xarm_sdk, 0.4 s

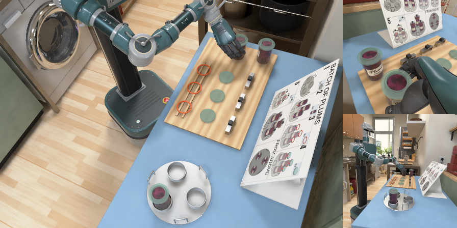R 486 296 85, 25 48 -84, 88 -48 -1, 79, tips 15 0 125, 21 93 126, 3 94 126, -12 93 122, -28 95 107. Camera 1069 -418 1052, -45 26 -85, 63 77 -10
arm.set_servo_cartesian([485.7, 295.8, 85.2, -179.5, -32.8, 61.2])
arm.set_gripper_position(697)
arm.move_thumb(15.2, -0.1, 124.6)
arm.move_index(21.2, 93.4, 125.6)
arm.move_middle(3.4, 93.8, 125.8)
arm.move_ring(-12.4, 93.3, 121.9)
arm.move_little(-28.0, 94.5, 107.3)

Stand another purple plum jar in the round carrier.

arm.set_servo_cartesian([486.5, 293.3, 85.0, -179.5, -32.8, 61.1])
arm.set_gripper_position(700)
arm.move_thumb(15.0, -0.3, 124.6)
arm.move_index(21.1, 94.1, 125.5)
arm.move_middle(3.5, 94.0, 125.9)
arm.move_ring(-12.3, 92.8, 121.7)
arm.move_little(-28.0, 94.7, 107.3)
